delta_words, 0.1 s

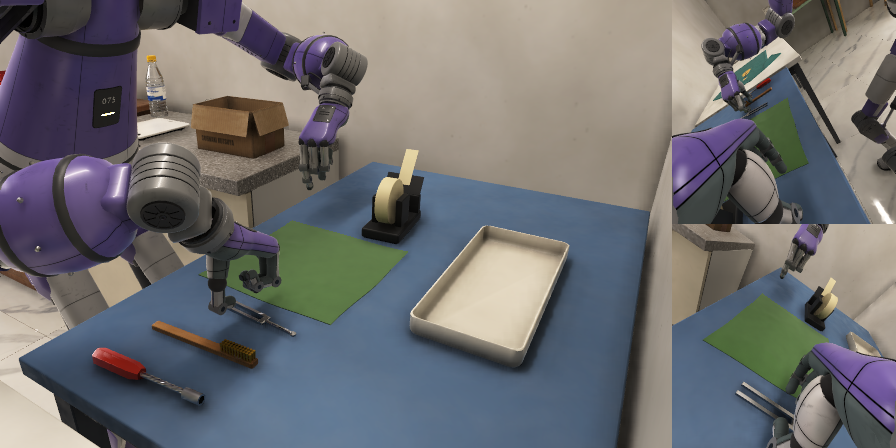R -120 374 572, 0 100 0, 59 0 80, 19, tips 17 23 107, 17 70 108, 6 43 74, -10 40 66. L -38 324 921, 0 100 0, 38 0 92, 24, tips 15 -19 124, 15 -74 125, 6 -44 74, -10 -40 66. Base. Camera 396, 0 42 91, 100 0 0

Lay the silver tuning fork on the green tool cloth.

R right 1 down 6 tipaway 0 close 1t500501500i500501500m500500500r501500500 L right 0 close 1t500500500i500500500m500500500r500500500 B500500500
